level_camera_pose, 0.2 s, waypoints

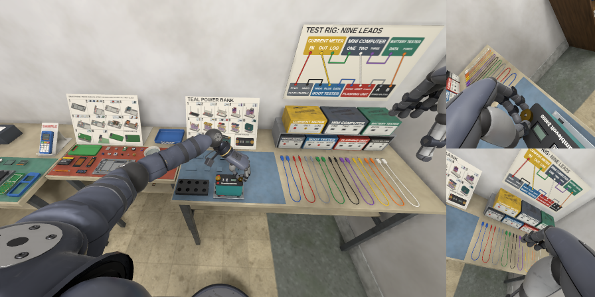R 316 180 223, 0 100 0, 34 0 94, 96, tips 15 -12 123, 21 106 124, 4 106 125, -13 107 122, -28 104 102. L 75 622 432, 10 99 -3, -94 10 33, 6, tips 15 -36 123, 24 -65 126, 5 -49 120, -10 -41 57, -21 -40 52. Base. Camera 740, 0 71 70, 100 0 0
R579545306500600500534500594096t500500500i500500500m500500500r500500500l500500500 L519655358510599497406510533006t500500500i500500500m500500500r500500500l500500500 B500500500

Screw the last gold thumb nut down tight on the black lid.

L519655358509599495413510548000t499472486i497523491m500501500r499500500l501500500
